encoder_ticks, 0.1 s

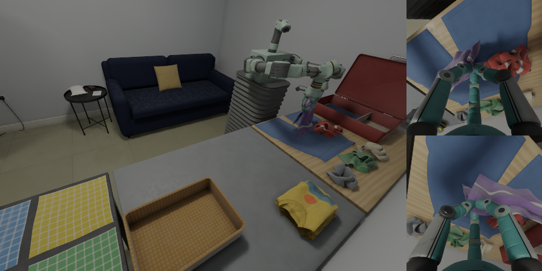R joints 104 25 -96 101 -112 106 130, 480 -82 1000, 0 0 -100, -3 100 0, 2, tips 0 -7 148, 8 6 148, -8 6 148. L joints 88 32 -73 117 -133 132 128, 422 122 999, 0 0 -100, -3 100 0, 2, tips 0 8 147, 8 -6 148, -8 -4 149. Torso joints 342. Base. Camera 972 -1214 1492, -65 45 -61, 51 85 8
3228,2330,955,3196,777,3254,3525,2,0,-7,148,8,6,148,-8,6,148,3048,2413,1218,3376,536,3555,3509,2,0,8,147,8,-6,148,-8,-4,149,342,0,0,2048

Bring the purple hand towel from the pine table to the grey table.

3289,2329,967,3168,815,3304,3476,46,0,27,123,-29,-16,111,30,-18,110,3126,2408,1225,3341,581,3598,3470,49,0,-24,124,-31,18,110,32,19,109,342,0,0,2048
